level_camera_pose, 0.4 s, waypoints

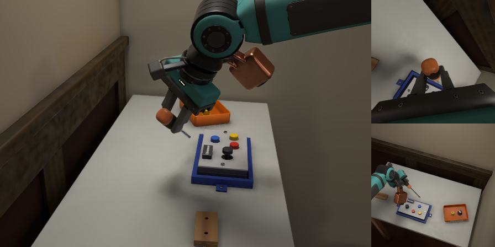R -21 327 726, -35 89 29, -63 -45 63, 30. Camera 470, 1 42 91, 100 -3 0
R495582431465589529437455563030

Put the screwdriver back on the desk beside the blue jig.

R492593419476588540411464528000
